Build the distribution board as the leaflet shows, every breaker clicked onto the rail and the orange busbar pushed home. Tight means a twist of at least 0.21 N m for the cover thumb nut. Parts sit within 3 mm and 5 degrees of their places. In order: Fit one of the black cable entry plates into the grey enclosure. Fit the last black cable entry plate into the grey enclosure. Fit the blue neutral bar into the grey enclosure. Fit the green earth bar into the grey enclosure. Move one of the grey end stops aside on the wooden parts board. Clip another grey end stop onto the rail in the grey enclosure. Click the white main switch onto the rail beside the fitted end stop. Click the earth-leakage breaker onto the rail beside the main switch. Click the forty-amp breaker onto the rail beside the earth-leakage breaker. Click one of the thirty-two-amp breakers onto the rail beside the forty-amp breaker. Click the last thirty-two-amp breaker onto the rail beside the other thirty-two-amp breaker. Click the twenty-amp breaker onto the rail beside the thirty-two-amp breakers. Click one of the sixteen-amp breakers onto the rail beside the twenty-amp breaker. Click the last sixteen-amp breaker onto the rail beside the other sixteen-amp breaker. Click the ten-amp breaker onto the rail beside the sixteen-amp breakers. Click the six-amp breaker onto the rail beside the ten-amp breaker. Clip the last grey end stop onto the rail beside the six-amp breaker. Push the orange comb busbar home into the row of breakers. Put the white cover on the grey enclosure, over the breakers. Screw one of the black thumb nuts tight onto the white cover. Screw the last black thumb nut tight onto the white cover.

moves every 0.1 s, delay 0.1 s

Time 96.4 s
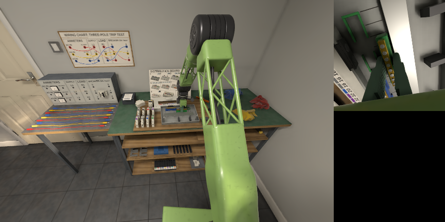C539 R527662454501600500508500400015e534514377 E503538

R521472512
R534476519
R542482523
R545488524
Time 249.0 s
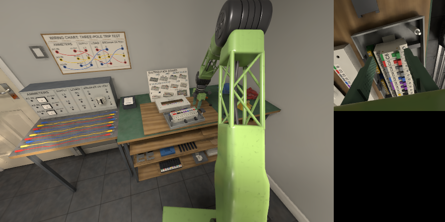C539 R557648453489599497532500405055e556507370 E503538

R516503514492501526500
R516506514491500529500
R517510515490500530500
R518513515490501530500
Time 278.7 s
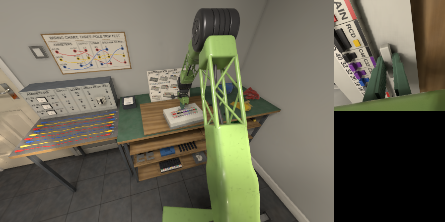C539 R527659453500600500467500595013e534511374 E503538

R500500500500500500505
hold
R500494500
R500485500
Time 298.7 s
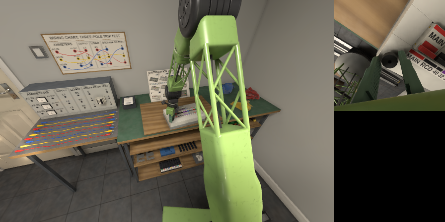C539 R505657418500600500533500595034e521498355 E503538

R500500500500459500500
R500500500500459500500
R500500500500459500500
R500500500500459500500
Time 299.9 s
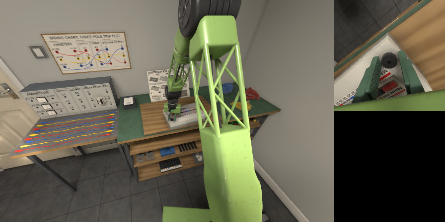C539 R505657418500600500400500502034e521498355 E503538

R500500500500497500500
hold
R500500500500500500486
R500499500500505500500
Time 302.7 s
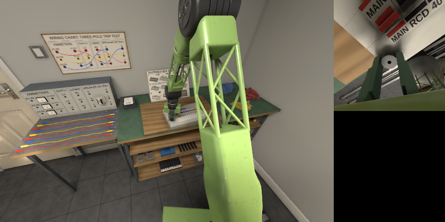C539 R505657418500600500598500479026e521498355 E503538

R500499500500541500500
R500499500500541500500
R500499500500542500500
R500499500500542500500
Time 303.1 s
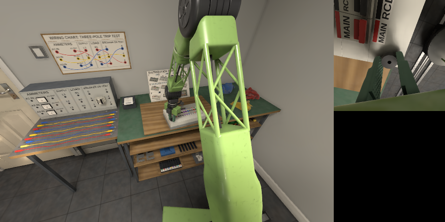C539 R505657418500600500567500426026e521498355 E503538

R500499500500541500500
R500499500500541500500
R500499500500541500500
R500499500500541500500
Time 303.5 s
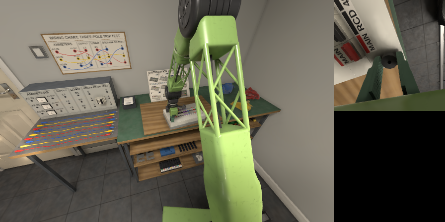C539 R505657418500600500511500401026e521498355 E503538

R500499500500542500500
R500499500500542500500
R500499500500541500500
R500499500500541500500
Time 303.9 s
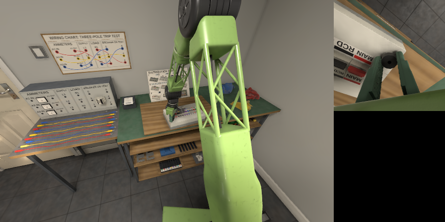C539 R505657418500600500444500417026e521498355 E503538

R500499500500541500500
R500499500500536500500
R500499500500521500500
hold
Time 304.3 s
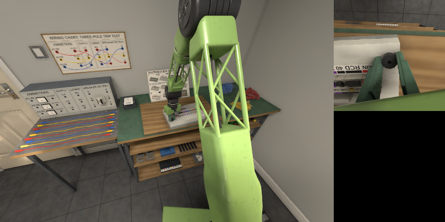C539 R505657418500600500413500452026e521498355 E503538

hold
R500499500500493500510
R500499500500485500507
R500500500500474500500
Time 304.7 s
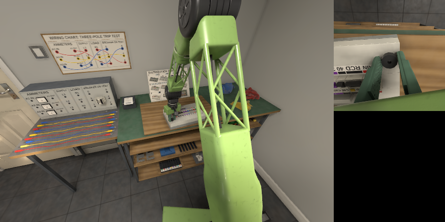C539 R505657418500600500417500444037e521498355 E503538

R500501500500464500500
R500501500500459500500
R500500500500459500500
R500500500500459500500
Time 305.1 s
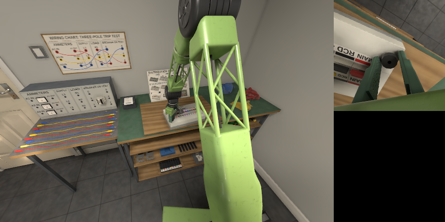C539 R505657418500600500454500411034e521498355 E503538

R500500500500459500500
R500500500500459500500
R500500500500459500500
R500500500500458500500
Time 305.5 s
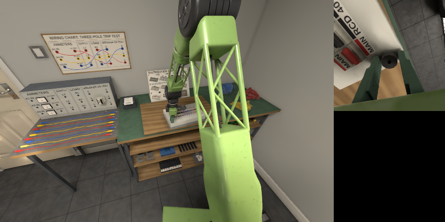C539 R505657418500600500522500402034e521498355 E503538

R500500500500458500500
R500500500500459500500
R500500500500459500500
R500500500500459500500
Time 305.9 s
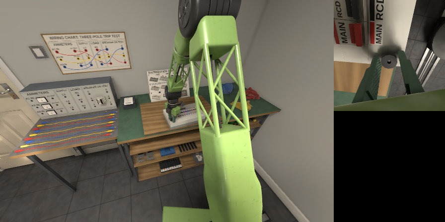C539 R505657418500600500570500428034e521498355 E503538

R500500500500459500500
R500500500500459500500
R500500500500459500500
R500500500500459500500
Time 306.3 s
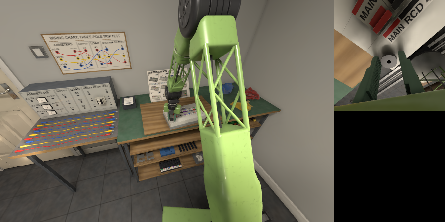C539 R505657418500600500598500482034e521498355 E503538

R500500500500459500500
R500500500500459500500
R500500500500458500500
R500500500500458500500
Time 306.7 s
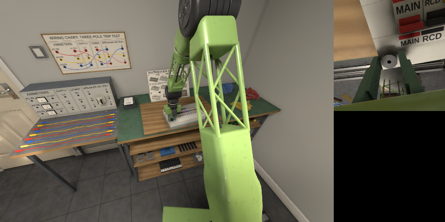C539 R505657418500600500590500543034e521498355 E503538

R500500500500459499500
R500500500500459499500
R500500500500459500500
R500500500500459500500
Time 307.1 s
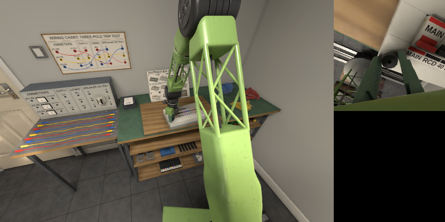C539 R505657418500600500548500588034e521498355 E503538

R500499500500459500500
R500500500500459500500
R500500500500459500500
R500500500500459500500
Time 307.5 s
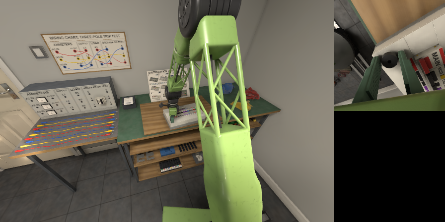C539 R505657418500600500488500599034e521498355 E503538

R500500500500458500500
R500500500500458500500
R500500500500459500500
R500500500500459500500
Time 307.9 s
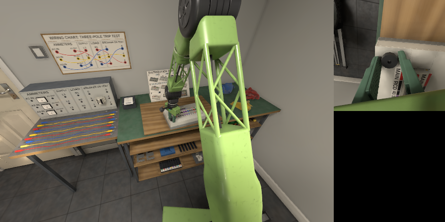C539 R505657418500600500432500573034e521498355 E503538

R500500500500459500500
R500500500500459500500
R500500500500459500500
R500500500500470500500
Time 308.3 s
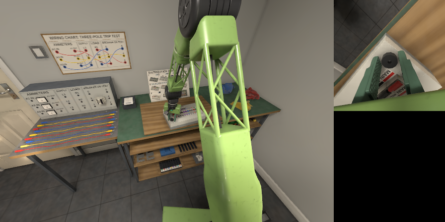C539 R505657418500600500402500519034e521498355 E503538

R500500500500486500500
hold
hold
R500500500500507500486
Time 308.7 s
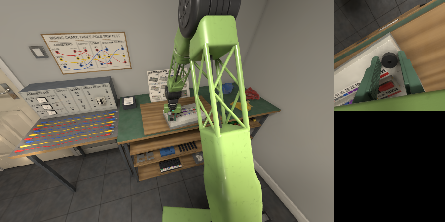C539 R505657418500600500400500499034e521498355 E503538

R500500500500515500500
R500500500500527500500
R500500500500536500500
R500500500500540500500
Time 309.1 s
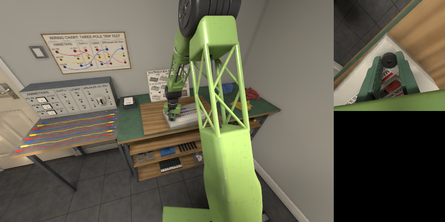C539 R505657418500600500404500529027e521498355 E503538

R500500500500541500500
R500500500500542500490
R500500500500542500500
R500500500500541500500
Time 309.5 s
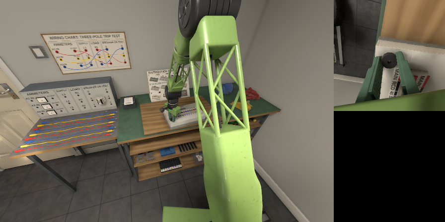C539 R505657418500600500446500584027e521498355 E503538

R500500500500541500500
R500500500500541500500
R500500500500541500500
R500500500500542500500
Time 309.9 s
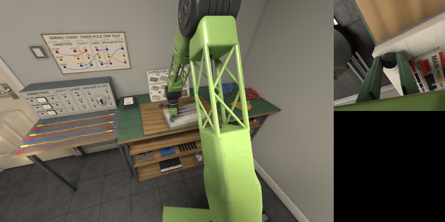C539 R505657418500600500497500600027e521498355 E503538

R500500500500542500500
R500500500500541500500
R500499500500541500500
R500499500500541500500
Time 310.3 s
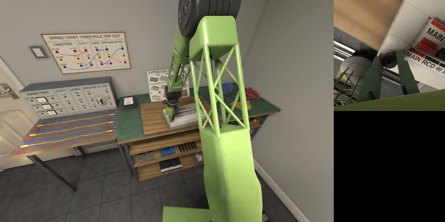C539 R505657418500600500562500578027e521498355 E503538

R500499500500541500500
R500499500500541500500
R500499500500542500500
R500499500500542500500
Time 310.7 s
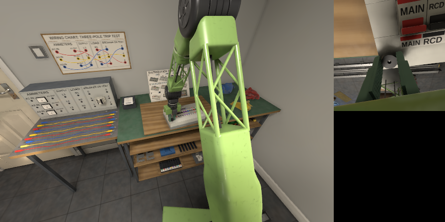C539 R505657418500600500594500535027e521498355 E503538

R500499500500541500500
R500499500500541500500
R500499500500541500500
R500499500500541500500
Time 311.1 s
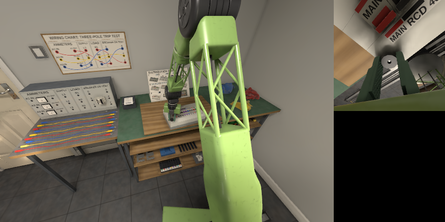C539 R505657418500600500596500473027e521498355 E503538

R500499500500541500500
R500499500500542500500
R500499500500542500500
R500499500500541500500
